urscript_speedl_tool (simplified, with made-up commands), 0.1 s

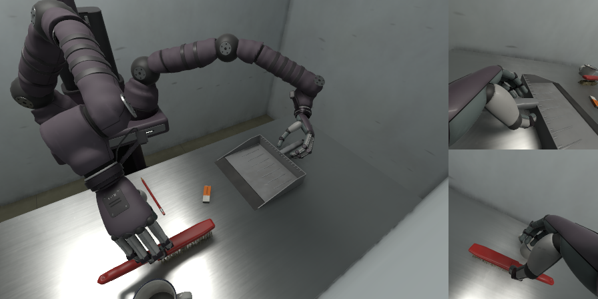R -116 457 236, 24 96 10, 53 -5 -84, 61, tips 15 4 140, 21 80 141, 4 80 140, -12 81 136, -27 84 121. L 262 557 620, -62 61 -49, -57 8 82, 50, tips 15 -9 140, 21 -74 141, 4 -74 140, -12 -75 136, -28 -78 121. Camera 608, 3 68 73, 100 -5 0

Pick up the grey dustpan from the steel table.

right: speedl(in_tool([0.000, 0.000, 0.000, 0.00, 0.00, 0.00]), a=5)
right: rq_move(116)
right: set_thumb([0.000, 0.000, 0.000])
right: set_index([0.000, 0.000, 0.000])
right: set_middle([0.000, 0.000, 0.000])
right: set_ring([0.000, 0.000, 0.000])
right: set_little([0.000, 0.000, 0.000])
left: speedl(in_tool([0.010, 0.004, 0.033, 0.19, 0.02, -0.12]), a=5)
left: rq_move(157)
left: set_thumb([0.000, -0.036, 0.000])
left: set_index([0.000, 0.020, -0.005])
left: set_middle([0.000, 0.010, 0.000])
left: set_ring([0.000, 0.016, 0.000])
left: set_little([0.000, 0.015, 0.000])
